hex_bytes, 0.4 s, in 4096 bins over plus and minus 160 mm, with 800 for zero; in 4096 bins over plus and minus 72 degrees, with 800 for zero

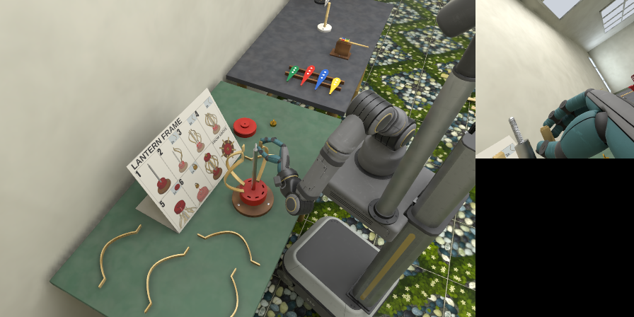R 75 808 729, -81 6 58, 53 -35 77, 14, tips 13 26 104, 20 53 106, 5 53 105. Base. Camera 1066, 0 77 64, 100 0 0

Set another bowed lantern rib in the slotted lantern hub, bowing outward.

8F285A7FF8057F5807D20800800800800800800800800800800800800
